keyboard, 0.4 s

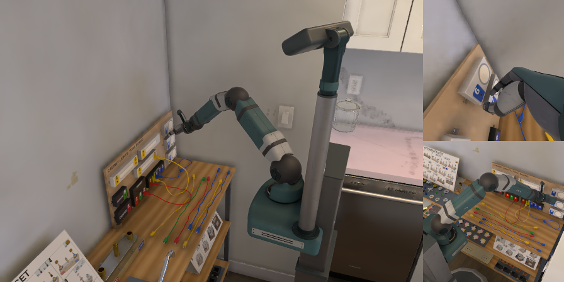R -215 856 1711, -84 53 12, 31 28 91, 11, tips 15 29 124, 15 65 125, 6 44 74. Camera 1940, 0 47 89, 100 0 0

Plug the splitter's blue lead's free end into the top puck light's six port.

> d5 r1 s2
